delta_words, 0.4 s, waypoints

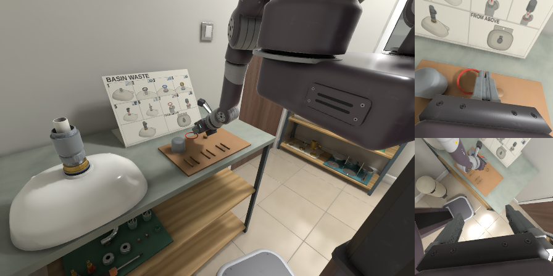R 341 40 688, -42 90 10, -9 -15 98, 94. L -26 401 754, -51 64 57, 74 -1 67, 2. Camera 458, 3 50 86, 100 -6 0

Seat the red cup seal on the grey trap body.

R right 0 tipaway 0 L left 85 up 106 near 85 ccw 27 close 2
